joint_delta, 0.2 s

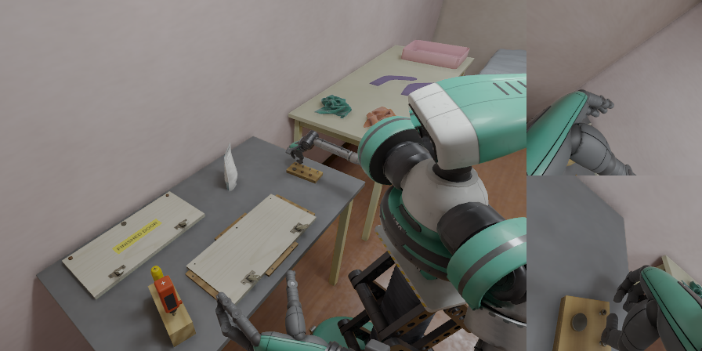R joints -28 31 59 83 18 -57 24, 117 -780 41, -13 -10 -99, 29 -95 6, 8, tips 17 30 106, 18 64 108, 6 44 74, -10 40 66, -21 39 60. L joints 25 26 13 121 79 -61 69, 488 173 508, 14 -99 8, -99 -14 1, 96, tips 15 12 123, 21 -106 124, 4 -106 125, -13 -107 122, -28 -104 102. Torso joints 333. Base. Camera 530 468 970, -15 -77 -61, -98 21 -3

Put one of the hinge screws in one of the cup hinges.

R507495490484492518502501t500499500i500501499m499500500r500500500l500500500 B500500500
